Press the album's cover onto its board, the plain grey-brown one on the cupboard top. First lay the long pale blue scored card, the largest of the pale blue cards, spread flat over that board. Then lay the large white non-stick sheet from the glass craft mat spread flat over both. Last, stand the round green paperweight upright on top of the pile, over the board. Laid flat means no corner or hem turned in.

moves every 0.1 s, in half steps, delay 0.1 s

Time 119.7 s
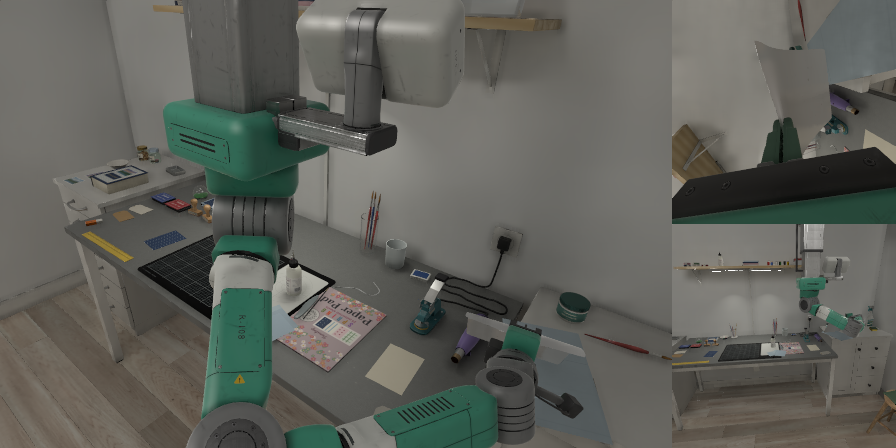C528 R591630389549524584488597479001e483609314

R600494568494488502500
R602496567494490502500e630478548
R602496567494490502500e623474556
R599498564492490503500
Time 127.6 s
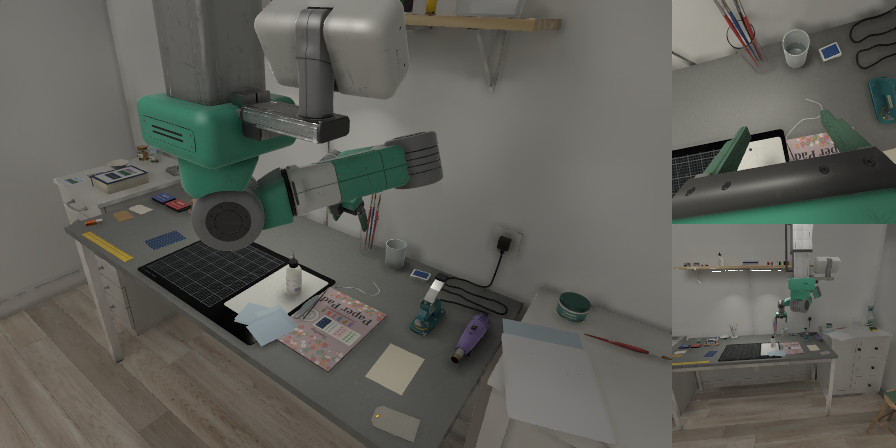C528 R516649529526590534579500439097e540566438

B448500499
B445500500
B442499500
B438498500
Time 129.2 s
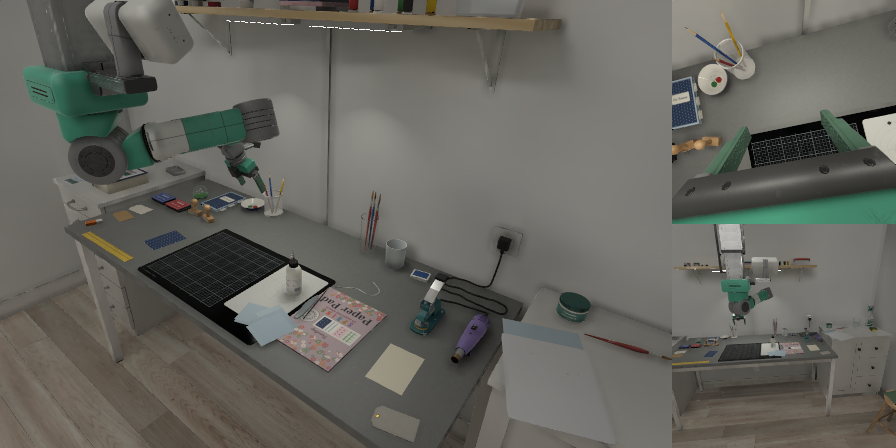C528 R427649597526590534579500439097e451566506

B423499500
B425499500
B427499500
B428498500
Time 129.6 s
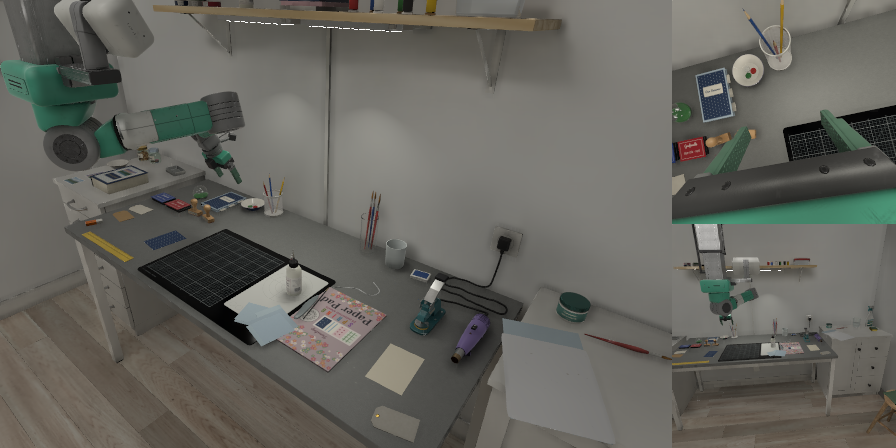C528 R402649617526590534579500439097e426566525

B430498500
B433499499
B436499499
B439499500
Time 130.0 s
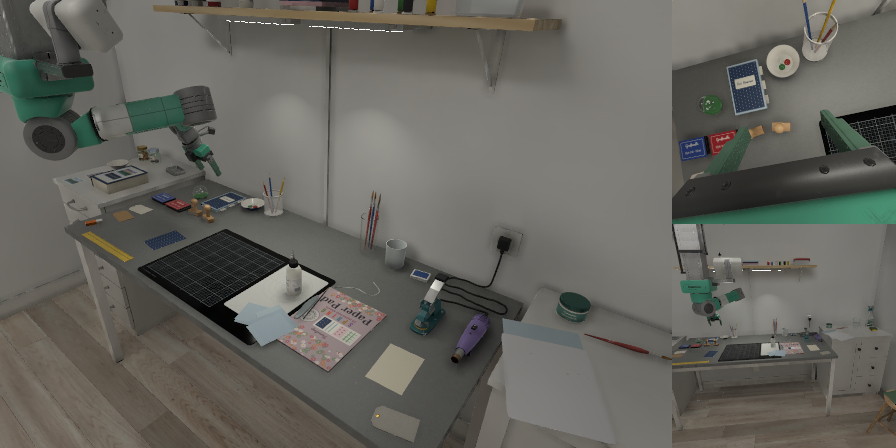C528 R379649634526590534579500439097e402566543

B443499500
B447499500
B450499500
B454499500
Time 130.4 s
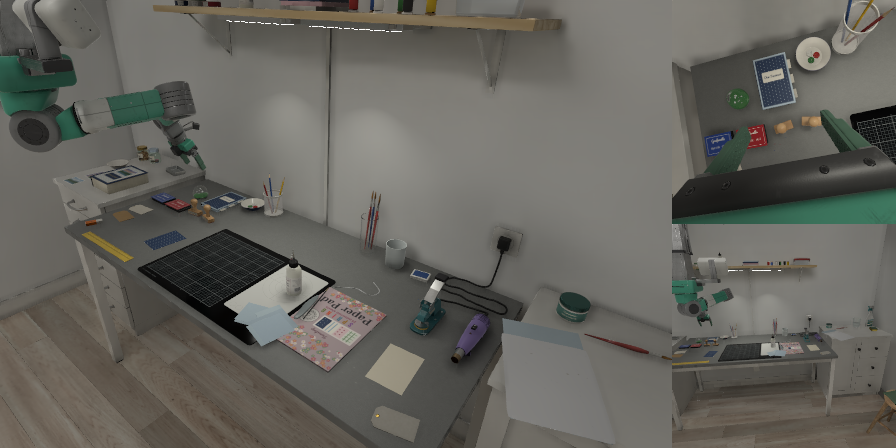C528 R360649649527590534579500439097e383566557

B459499500
B464500500
B468500500
B473499500
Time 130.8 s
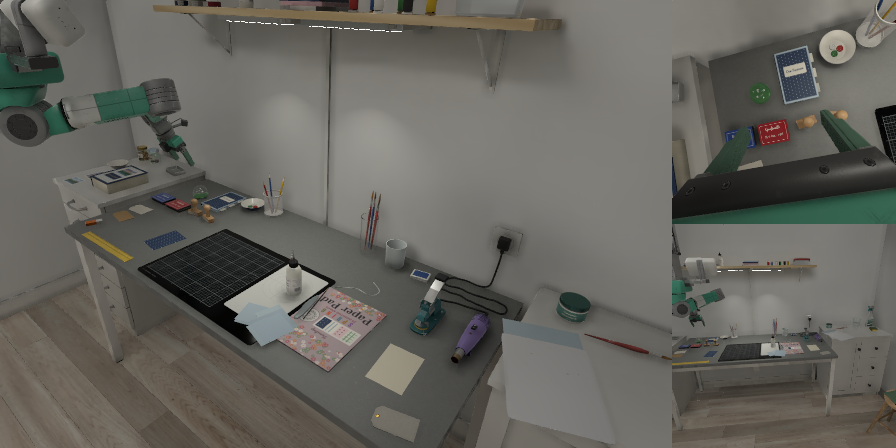C528 R346649659527590534579500439097e369566568

B478499500
B483500500
B489500500
B494500500
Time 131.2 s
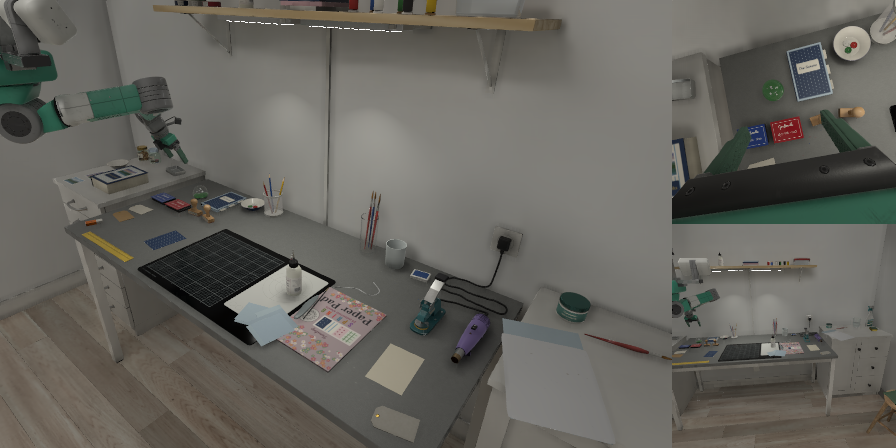C528 R338649665527590534579500439097e361566574

hold
hold
hold
hold
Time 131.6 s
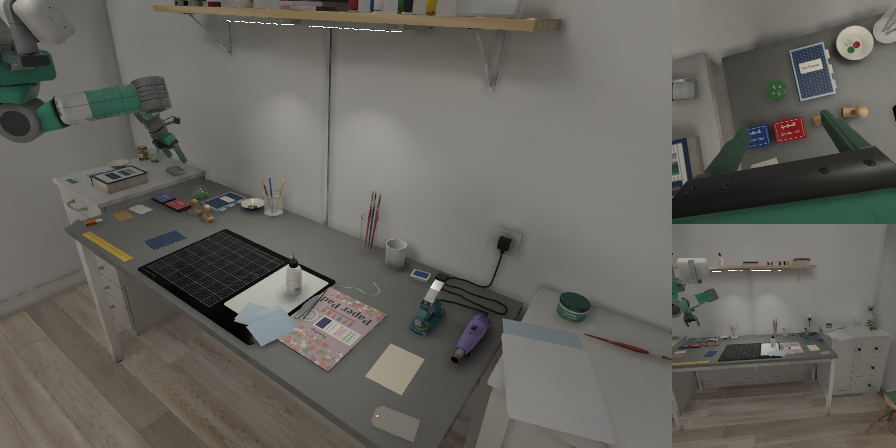C528 R337649666527590534579500439097e360566575

hold
R504518509
R507538520
R509560533e494540529
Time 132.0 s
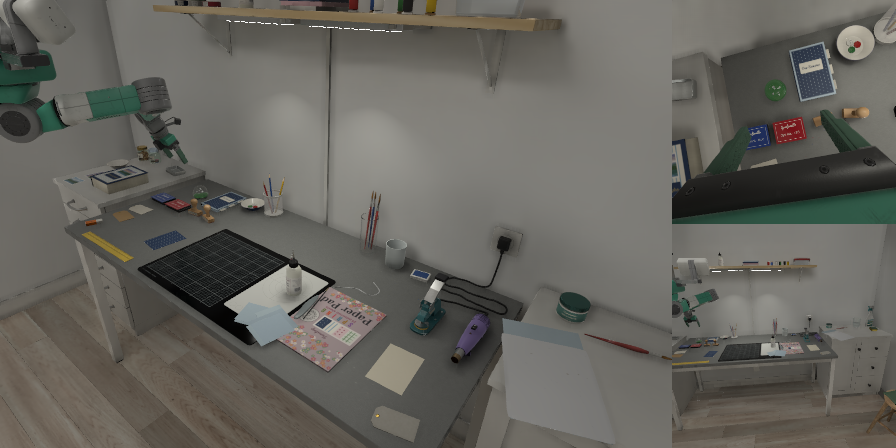C528 R338651667527590534579500439097e360567575

R513574540e490552537
R516588548
R517594550
R516590548502498499500e478562544
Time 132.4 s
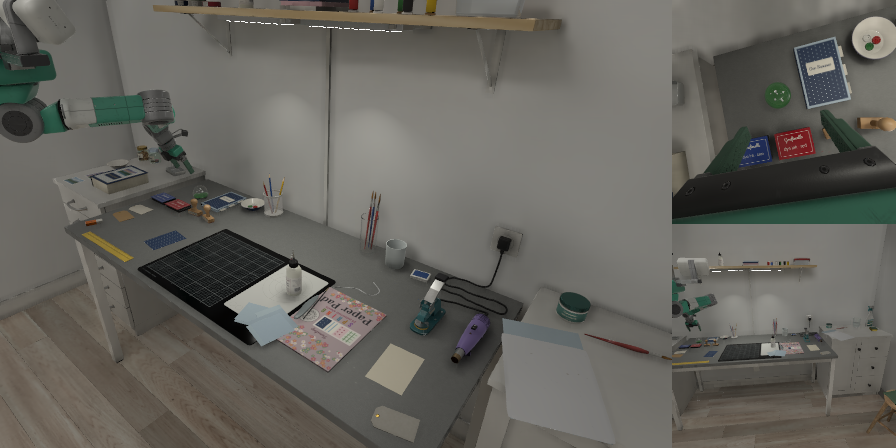C528 R340666675526590534579500439097e358577582

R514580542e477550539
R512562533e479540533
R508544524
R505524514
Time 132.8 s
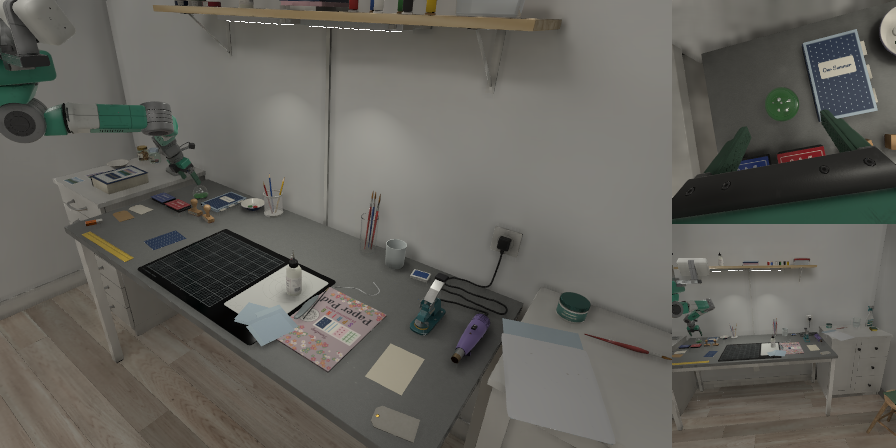C528 R343681683526590534580500439097e354588590

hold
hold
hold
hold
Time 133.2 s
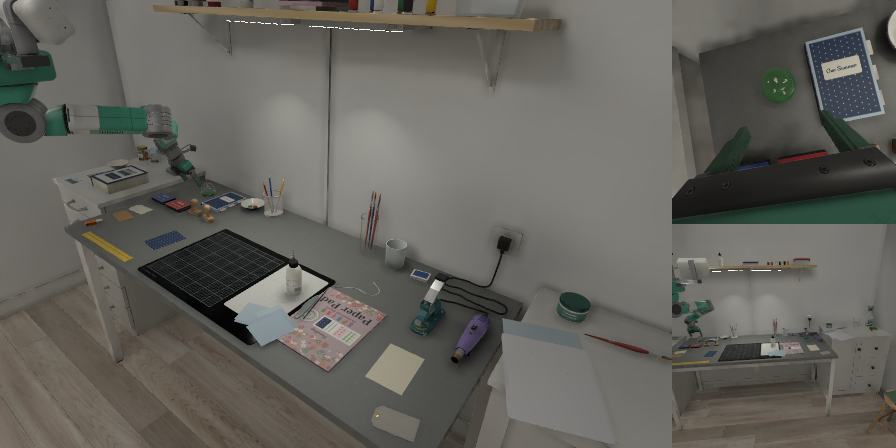C528 R343683684527590535580500439097e353590592

R502500503
R512506516
R524516532
R531538542e475530531
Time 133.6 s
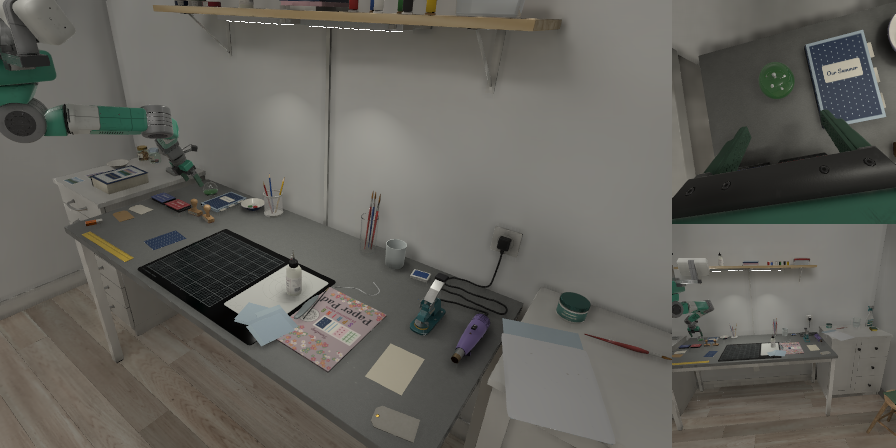C528 R344683685527590535580500439097e353591592

R532558543e468542534
R526568538e464550532
R520564527e466548528
R515554521e469540523
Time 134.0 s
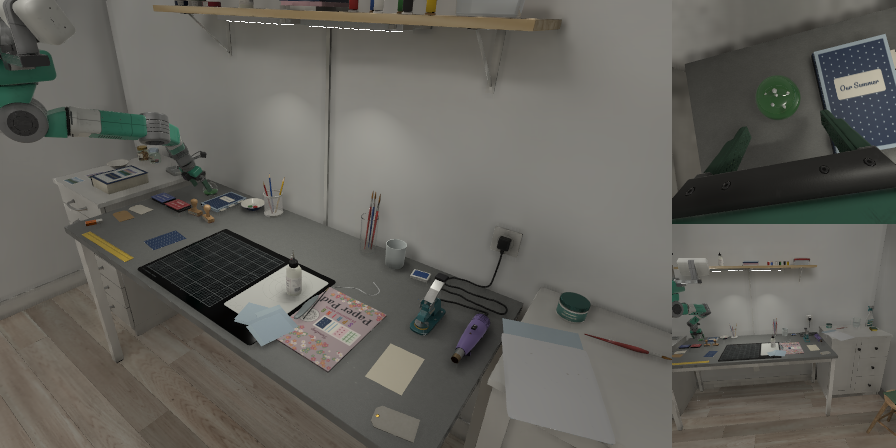C528 R351695694526590534580500439097e347599598

R512542516e475532516
R507524510e486518508
hold
hold
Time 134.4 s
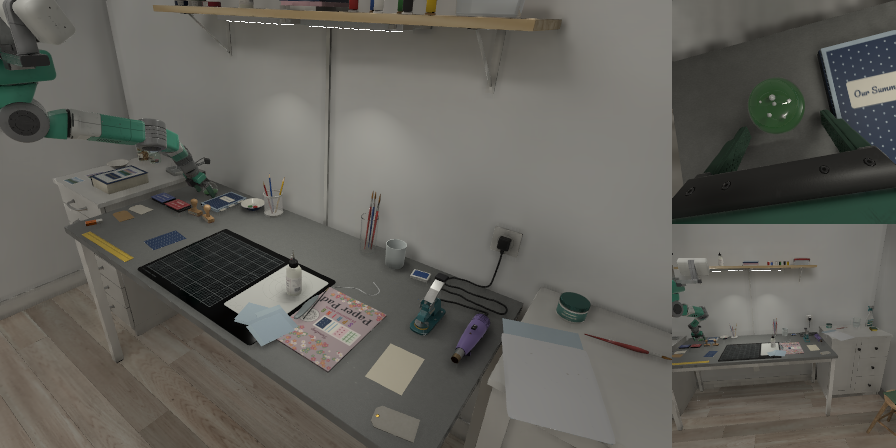C528 R353702697526590535580500439097e342605602

hold
hold
R495486494
R492470489
R487450482
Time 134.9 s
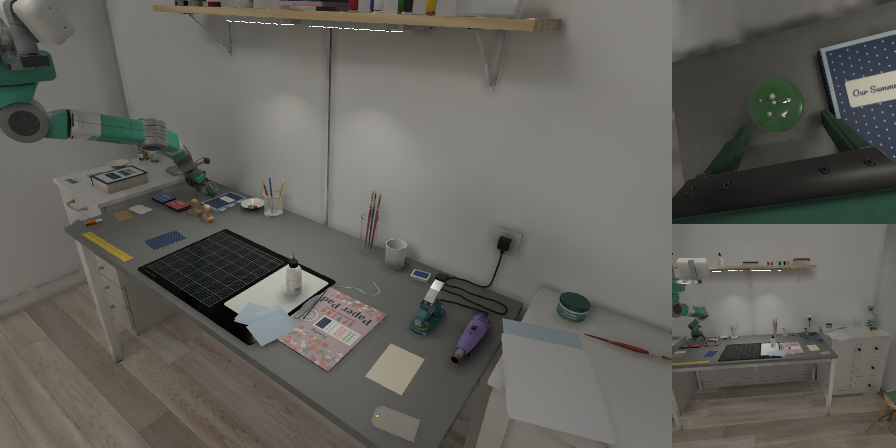C528 R352700696527590535580500440097e342605602

R485440479e531454477
R491434492e524452482
R503440508e510460497
R510454517e502474503
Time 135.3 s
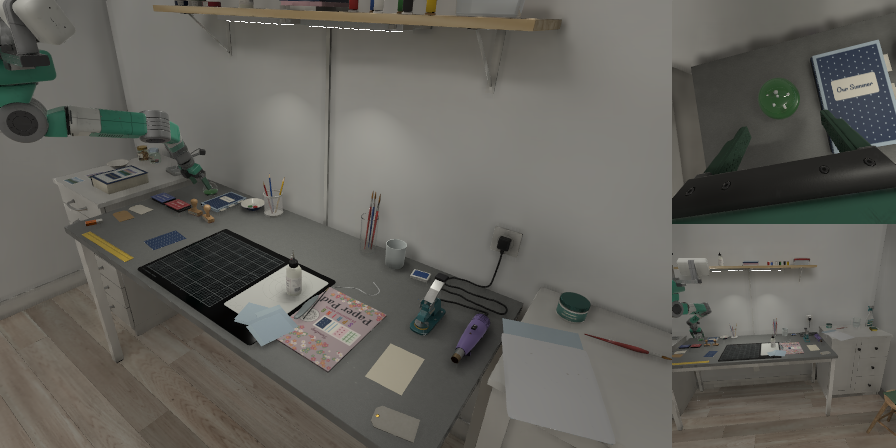C528 R350688694527590535580500439097e348597598

R511468519e498484507
R508484511e498494504
Re498496504
hold
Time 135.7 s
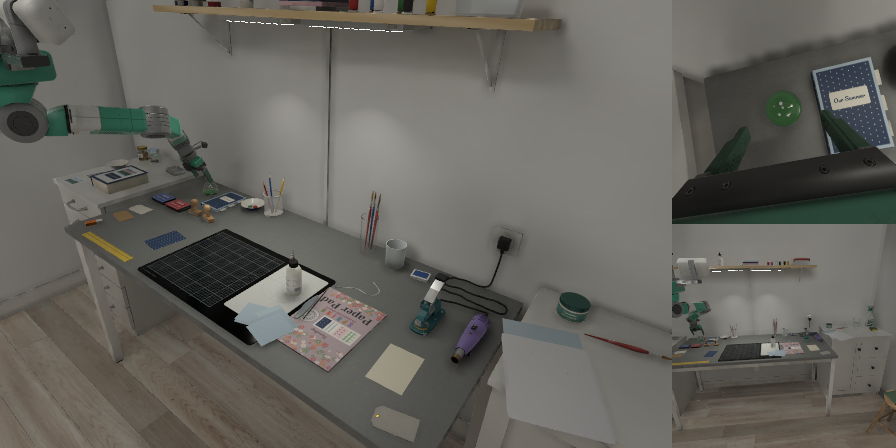C528 R352683697527590535580500439097e348593599

hold
hold
R505516506
R508534511
R513554518
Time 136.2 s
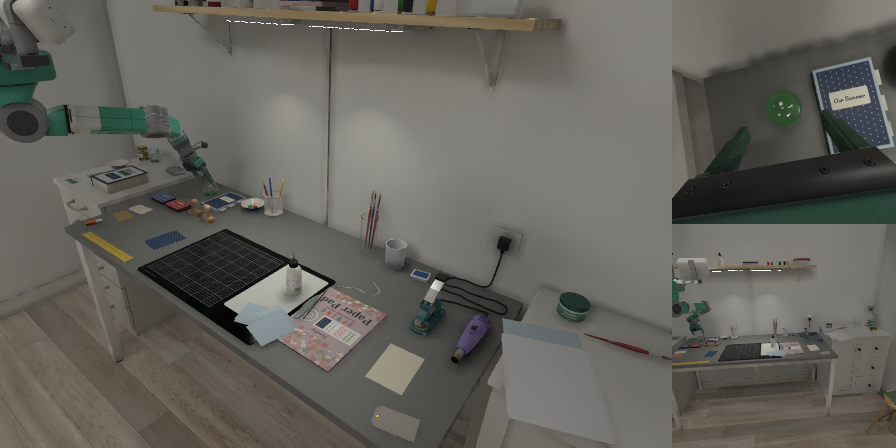C528 R352683697527590535580500439097e348594599

R515562521
R517562523502502499500e463544525
R514552519e465538523
R512542516e468532521
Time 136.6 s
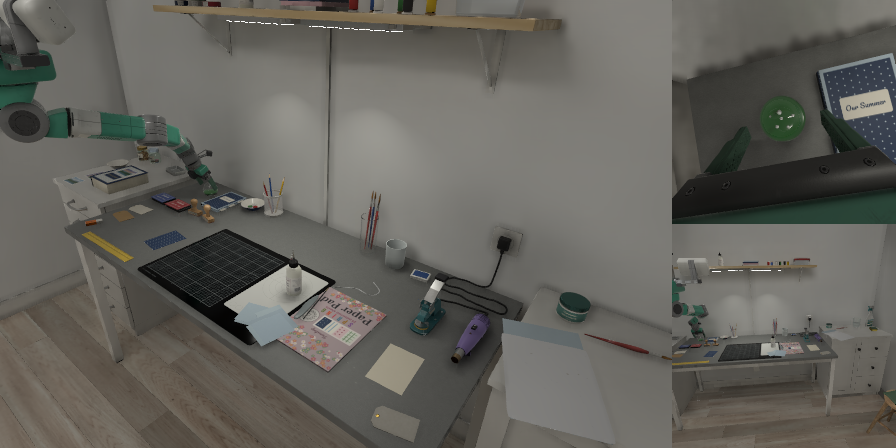C528 R356695701526590535579500439097e342603603

R510534513e472528516
R506520508e483516510
hold
hold
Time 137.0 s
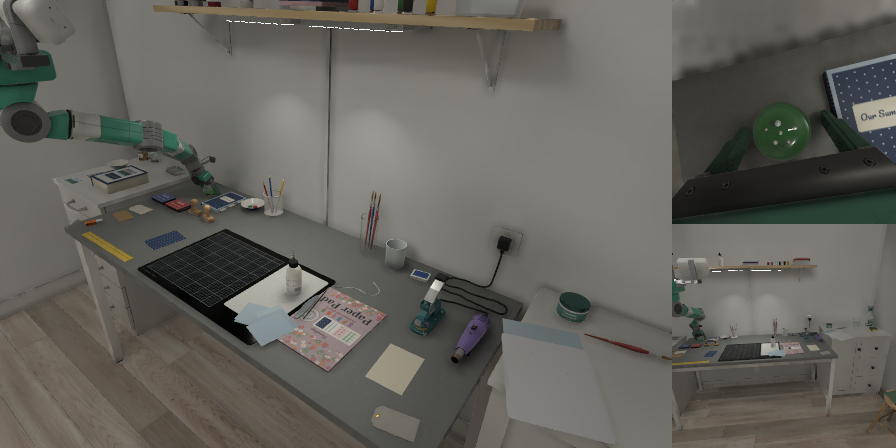C528 R357702703527590535579500439097e336608607

R500500500
hold
R500502500500500500460
R500500500500500500460
R500500500500500500460
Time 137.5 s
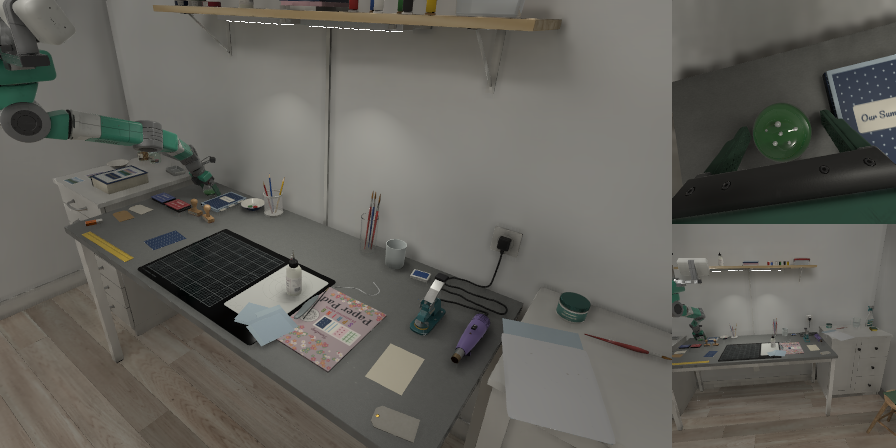C528 R357702703527590535579500439097e336608607

R500500500500500500460
R500500500500500500490
R500500500500500500490
R500500500500500500490
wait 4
R500478500
R500454500
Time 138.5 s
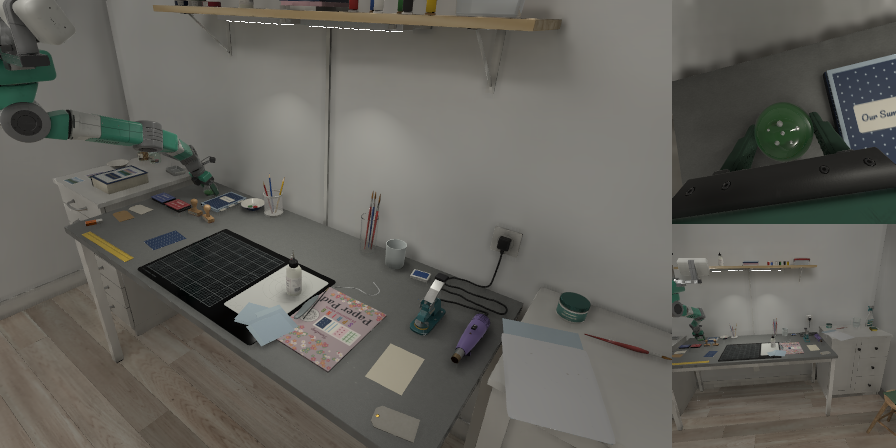C528 R357702703527590535579500439069e336608607

R503420500
R502400496e541434482
R509392481498498501500e549422469
R518396464e554424455
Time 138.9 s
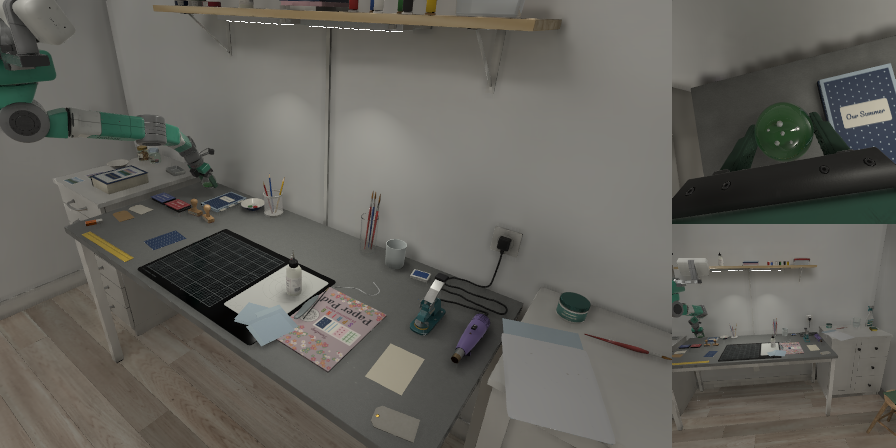C528 R357689703527590535579500439069e342600604

R534418438e560436433
R547442418e561450418
R556462404e557456408
R559472402e550466406
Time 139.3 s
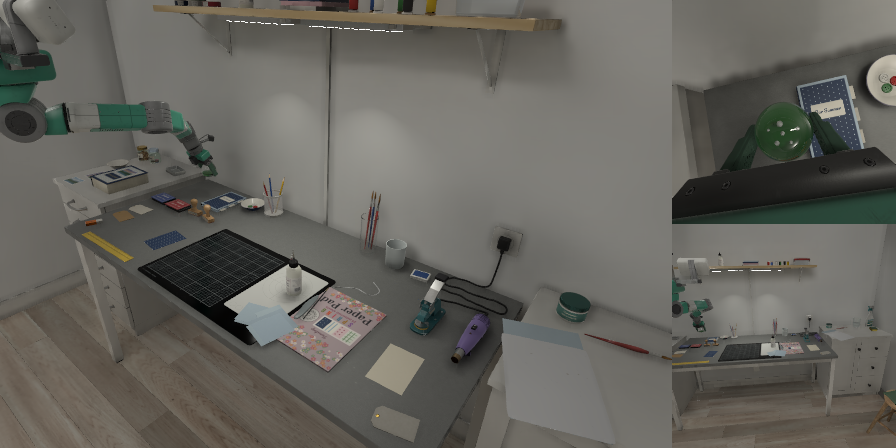C528 R362673692526590535580500440069e353587592

R558474400e544464401
R558478400e539468401
R558474400e529466404
R558478400e523472403
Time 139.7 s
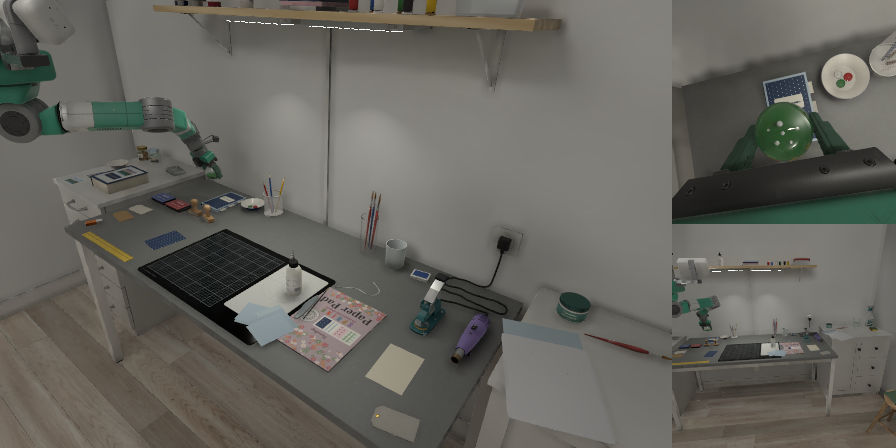C528 R373668672526590535580500440069e362580573

R558478400e517472405
R558474400e511468407
R560476399e505470406
R558476397e500470406
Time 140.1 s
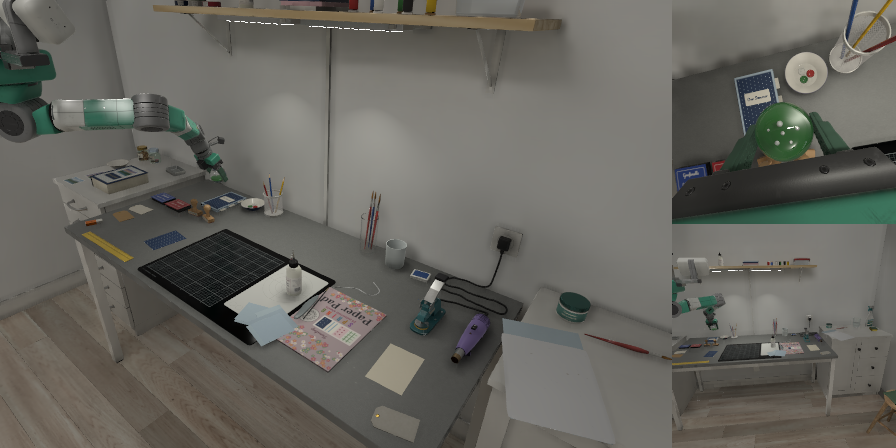C528 R384664652526590535580500440069e366575554

R558476400e495474409
R556478401e490474413
R558478400e486474413
R556478401e483480420
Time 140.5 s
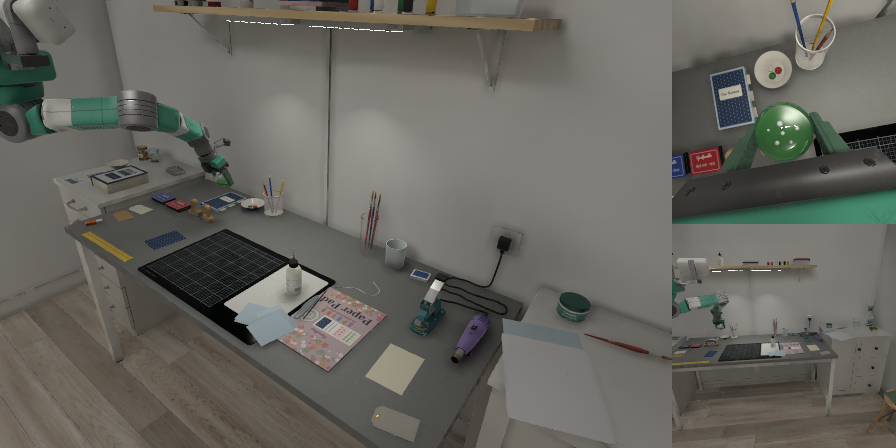C528 R395660632526590535580500440069e365569535

R557476403e480484423
R558476400e478486427
R558476400e475492426
R558476400e474494432
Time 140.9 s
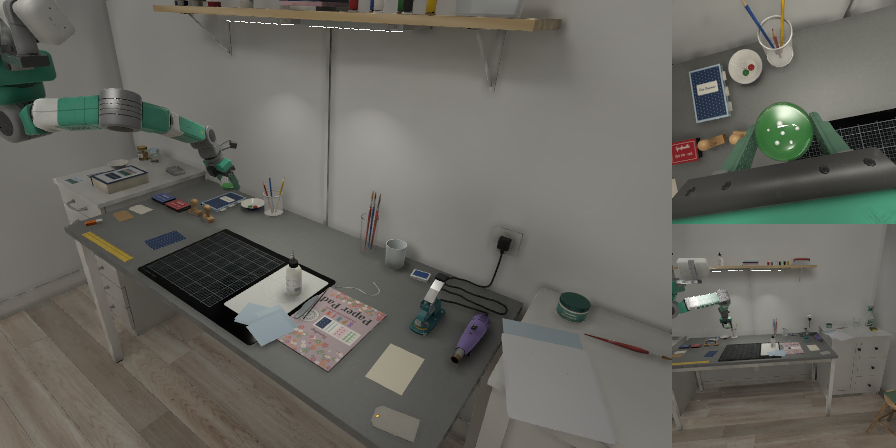C528 R406656612526590535580500440069e361566520

R555478402e475498439
R556478404e474504442
R554478405e475510446
R550480413e477510455
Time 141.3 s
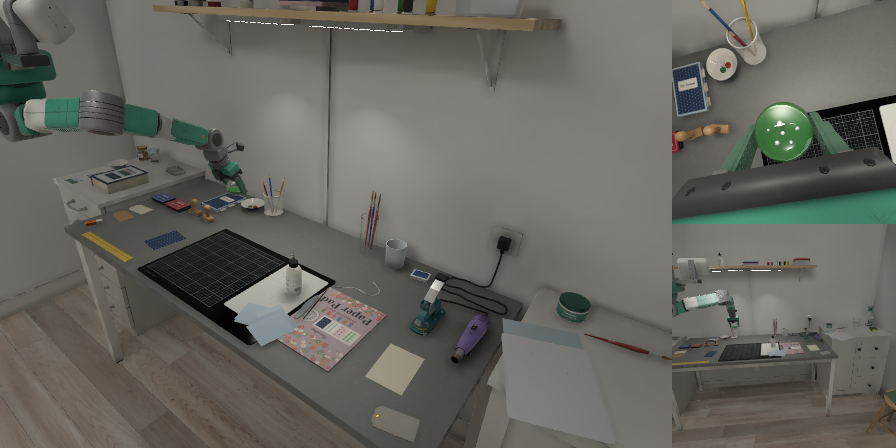C528 R417652592526590535580500440069e356566507

R539486431e483510467
R528488454e489510478
R515492477e493504488
Re498498497
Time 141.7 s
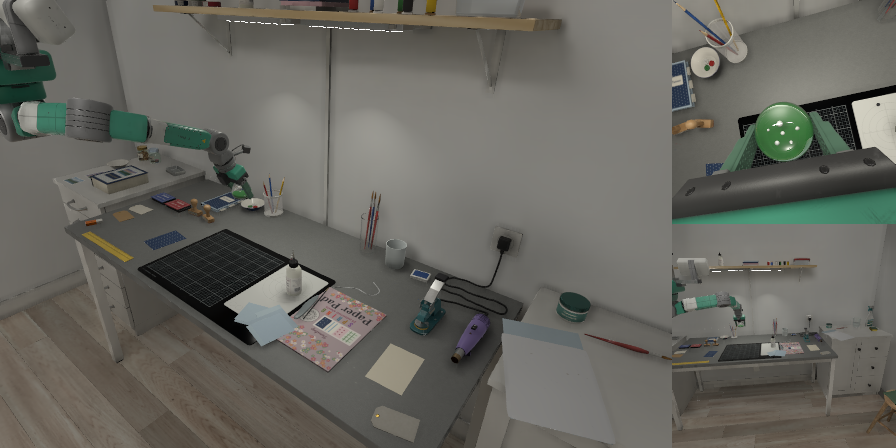C528 R425649578526590535580500440069e352568500

hold
hold
hold
B501500500
B505500500
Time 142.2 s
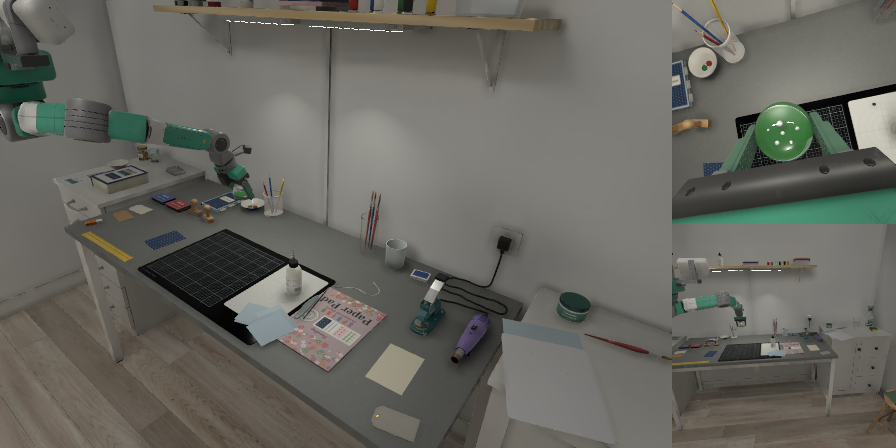C528 R426648577526590534580500440069e352568499

B510500500
B515500500
B520500500
B525501500
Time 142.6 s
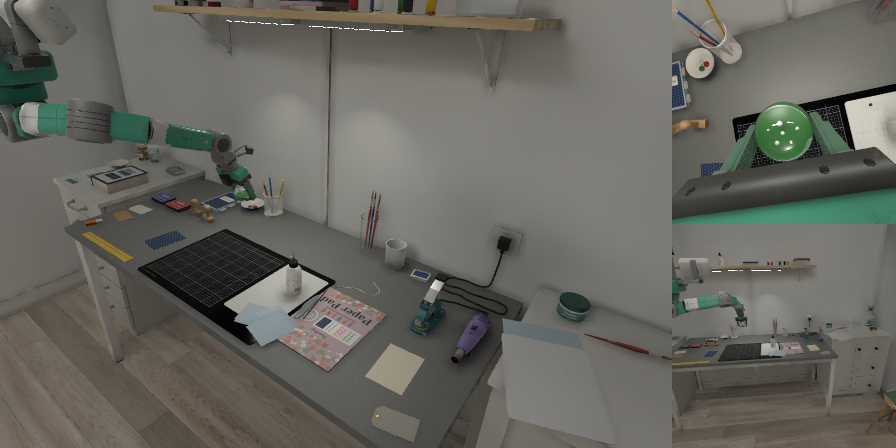C528 R428648575526590534580500440069e355568497

B531501500
B536500501
B540500501
B544501500
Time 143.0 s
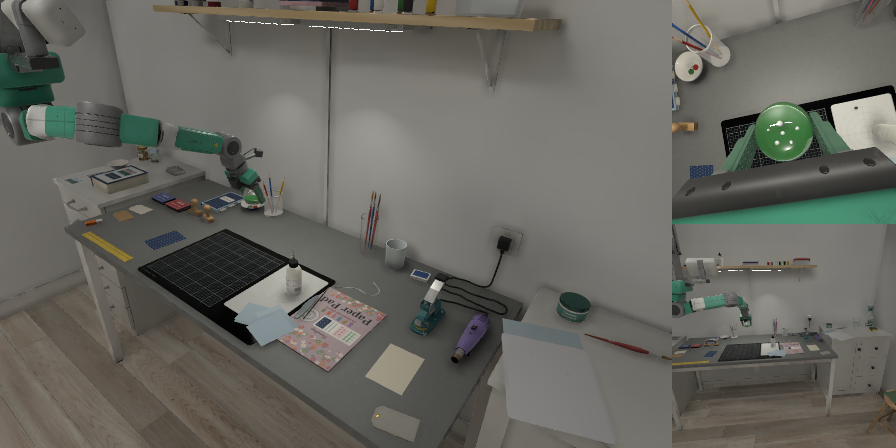C528 R438649568526590534580500440069e364568490

B549501500
B552501500
B556501501
B560501501
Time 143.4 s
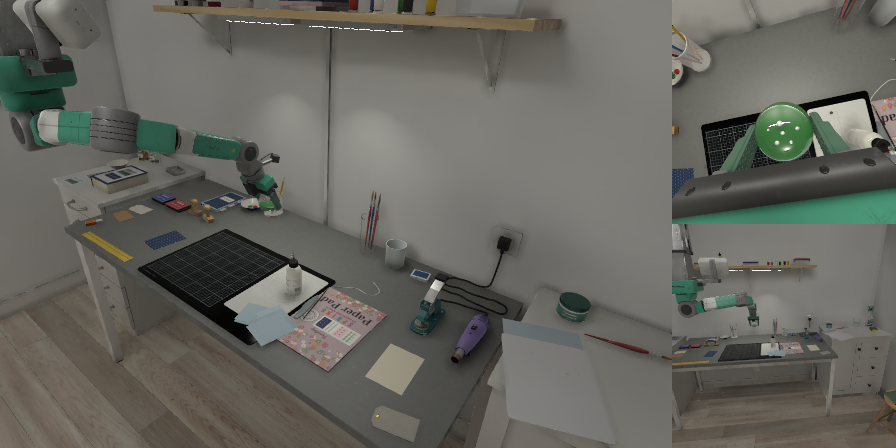C528 R454649556526590534580500440069e380568478

B563501501
B566501500
B569501500
B572501500
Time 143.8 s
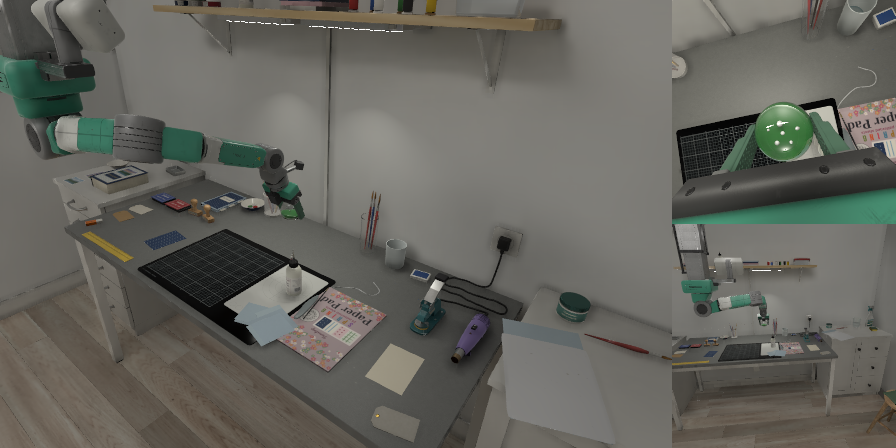C528 R474649540526590535580500440069e401568462

B574501501
B574501501
B575501501
B577501500
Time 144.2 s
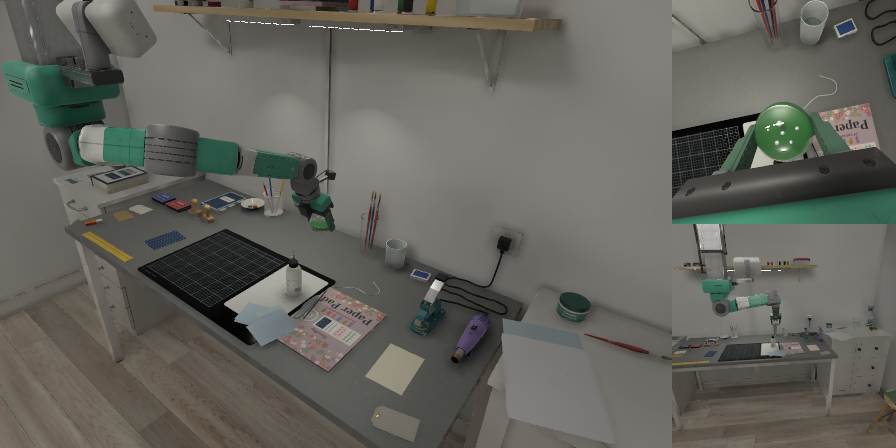C528 R498648522526590535580500440069e425568444

B577501500
B579501501
B579501501
B577501501
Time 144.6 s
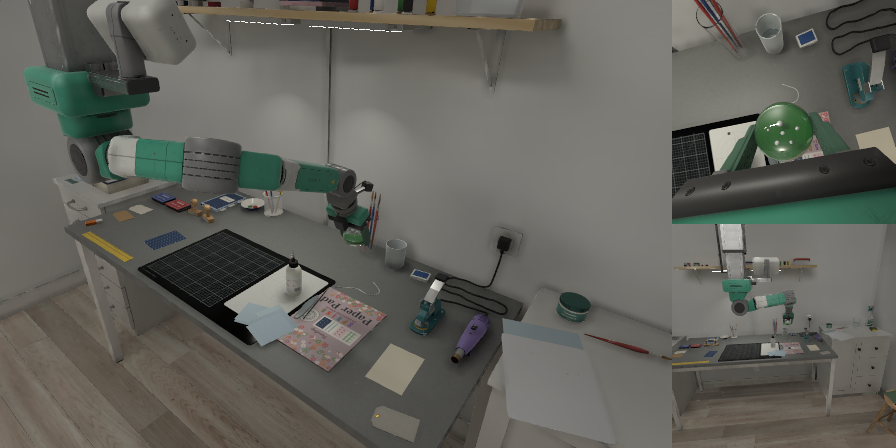C528 R524649502526590535580500440069e451568424

B576501500
B576501500
B575501500
B573501501
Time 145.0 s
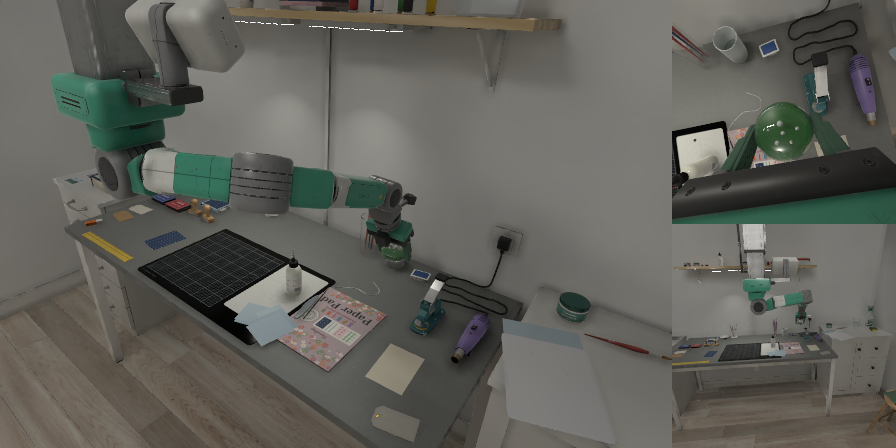C528 R550649483526590535580500440069e477568405

B569501501
B568501501
B565500500
B561500500
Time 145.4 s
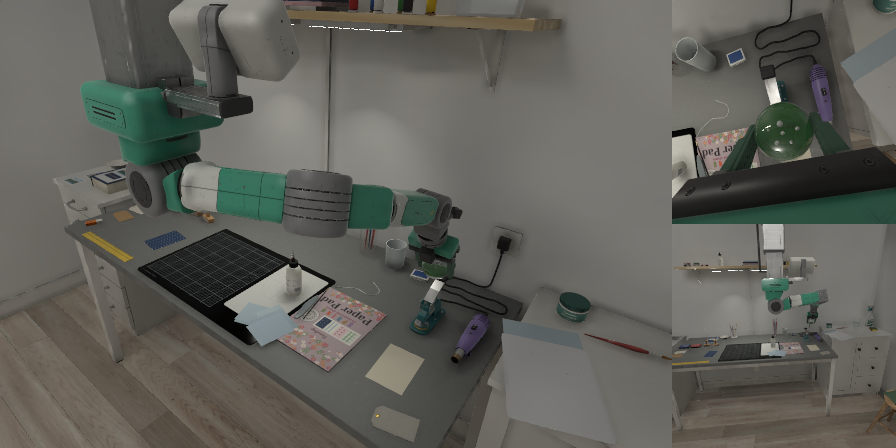C528 R571648468526590535580500440069e500568387

B559501500
B555501501
B551500501
B547500500
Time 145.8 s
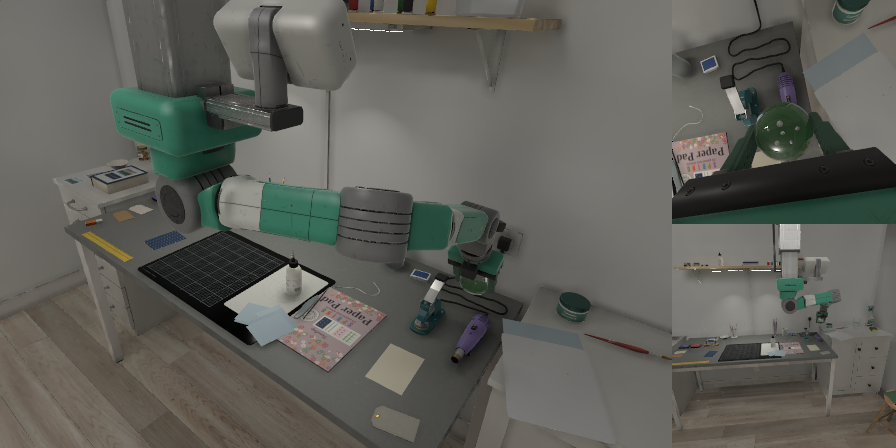C528 R593648451526590535580500441069e520568372

B542500500
B537500500
B533501501
B529501500
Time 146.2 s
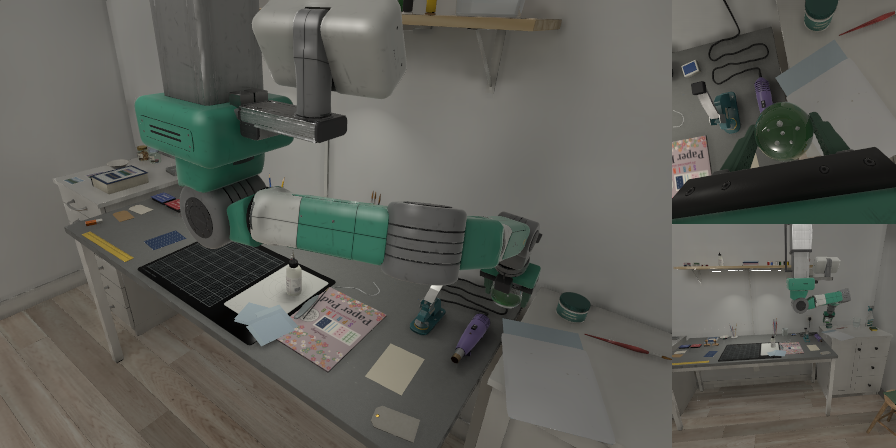C528 R607648440526590535580500441069e534568361

B524500500
B518499500
B513500500
B507501500
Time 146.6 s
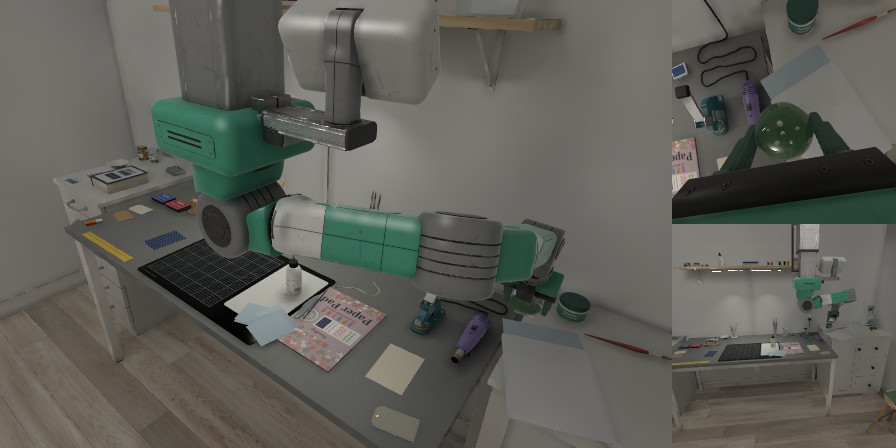C528 R615648433526590535580500441069e543568355

hold
hold
hold
hold
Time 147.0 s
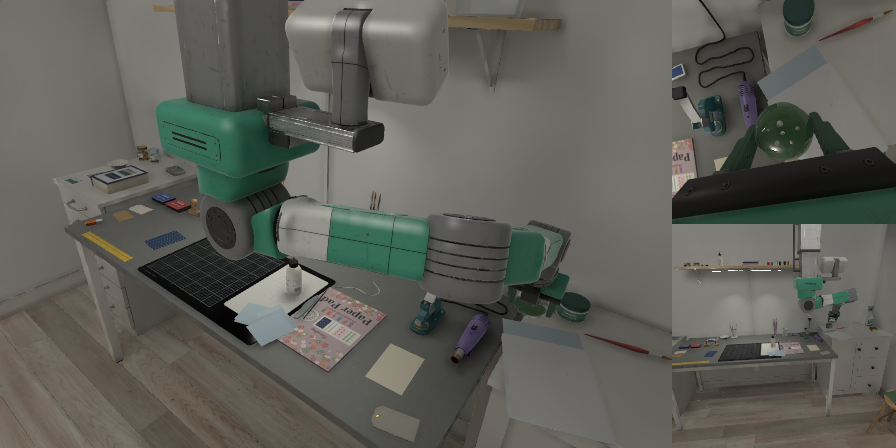C528 R617649433526590535580500441069e544568354

hold
R508510487
R518524474
R528542457
R535554447500502500500
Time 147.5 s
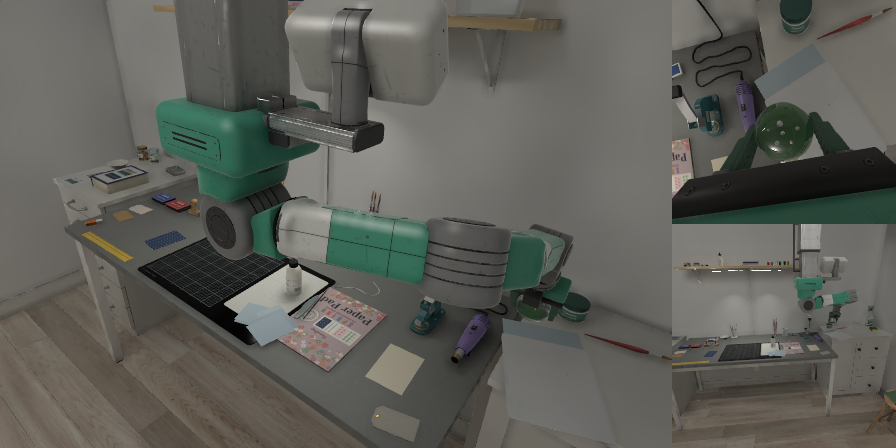C528 R618651430526590535581500441069e544570353

R540564436e497552490
R541566435502502499500
R539566439500502497500
R534566448
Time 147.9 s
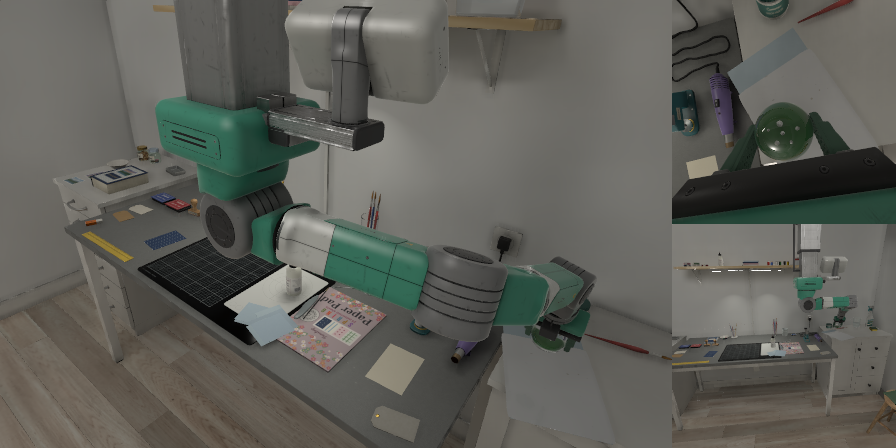C528 R626663419526590535580501440069e544581352

R522564466e503542510
R513560480
R505552494
R502542499
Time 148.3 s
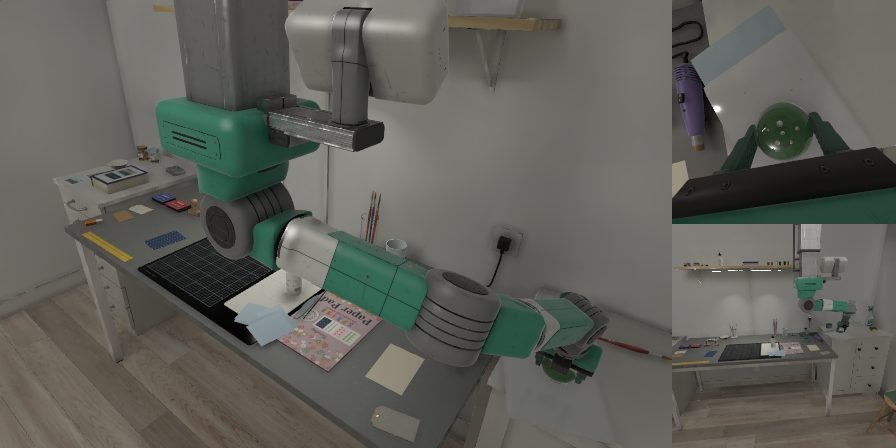C528 R630676411526590535580500440069e544591354

R500524500
hold
hold
hold
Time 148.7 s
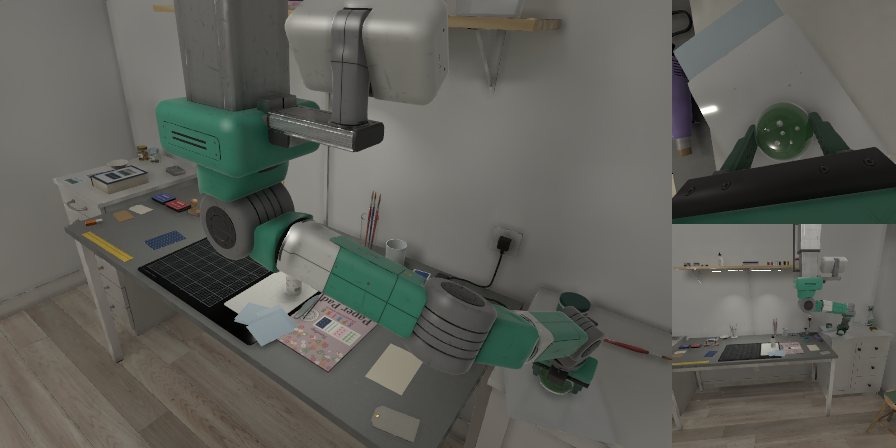C528 R630682411527590535580500439069e544596355

hold
R500498500
R501504502
R501508502
R501510502
R502510499
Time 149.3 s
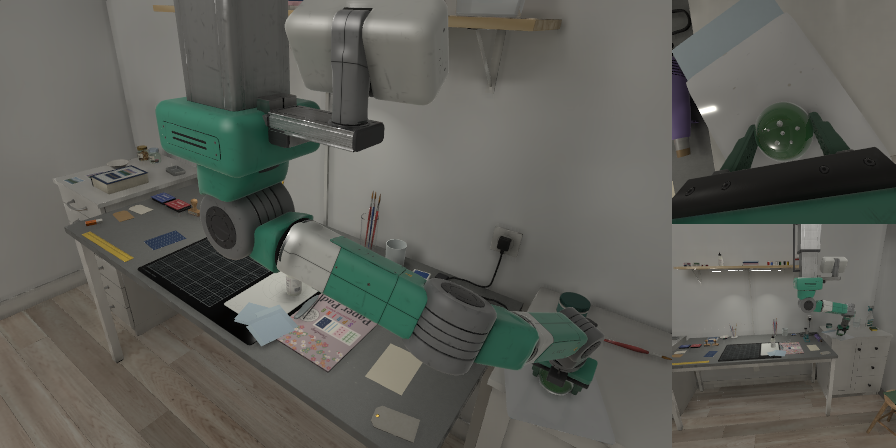C528 R631683411527590535580500440069e544596355

R500512500
R497498500
hold
hold
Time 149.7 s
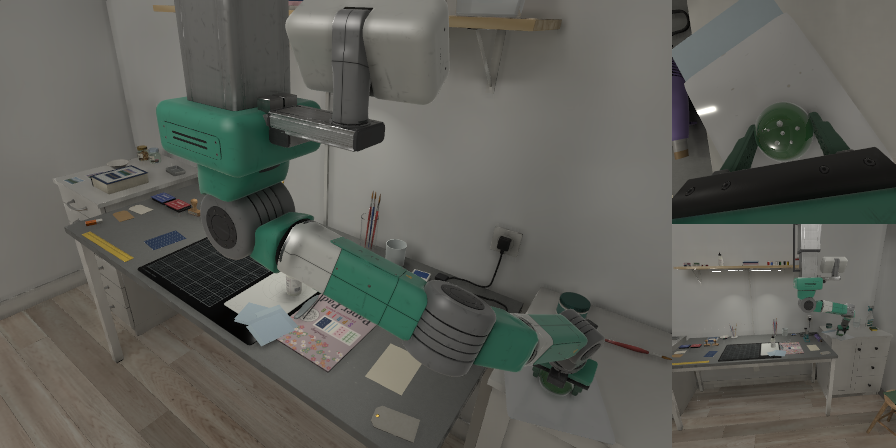C528 R631684411527590535580500440069e544597355

R503498500
hold
hold
R500500500500500500530
R499498498
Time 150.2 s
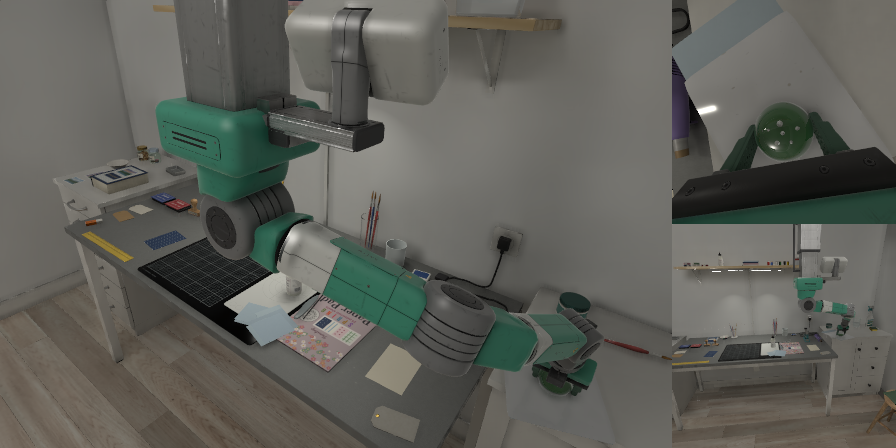C528 R631684411527590535580500439069e544597355

R495484494
R490466487
R485446479
R480430473e482448459
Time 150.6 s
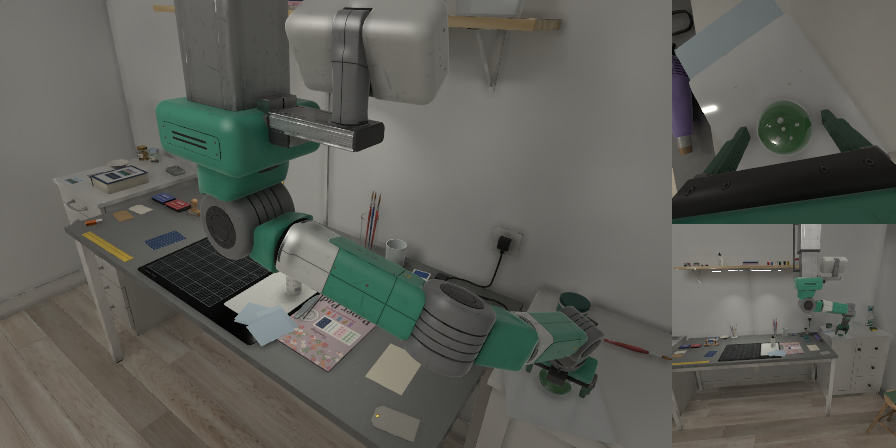C528 R630681410527590535580500439099e543595353

R478416467501500502500e477436455
R477412465
R476416468
R477426472
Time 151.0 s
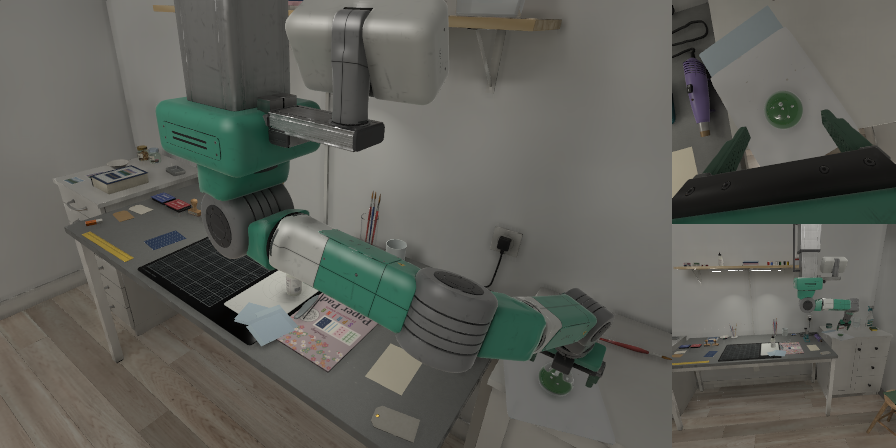C528 R625666404527590535579500439099e538584344

R483444477
R488460484
R494478492e492480493
Re500490500
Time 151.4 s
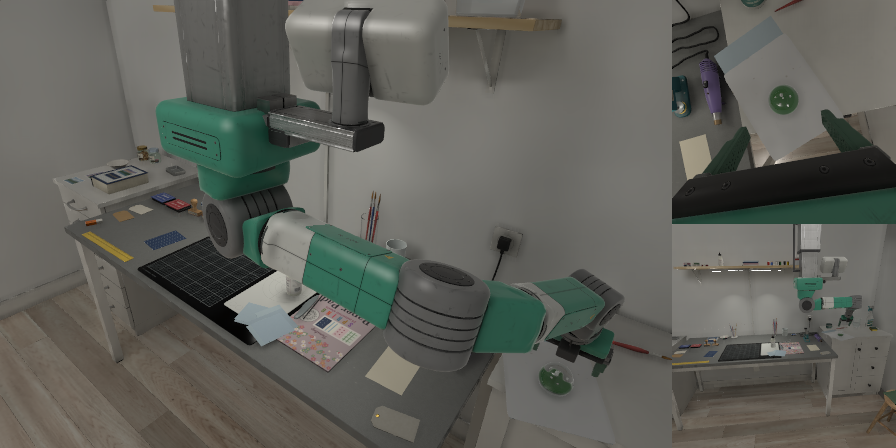C528 R622654399526590535580500439099e533577339

hold
hold
hold
hold
